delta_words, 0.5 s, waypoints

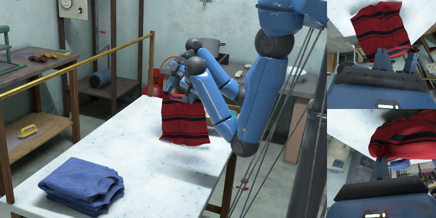R 43 543 1491, -48 81 -34, 69 11 -71, 2. L 140 543 1388, 4 80 60, -84 -30 45, 2. Base. Camera 759, 2 39 92, 100 -5 0

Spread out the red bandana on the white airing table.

R right 18 up 46 away 55 tipnear 6 cw 5 tipleft 6 close 1 L right 16 up 47 away 51 tipaway 7 ccw 3 tipright 6 close 2 B500500500
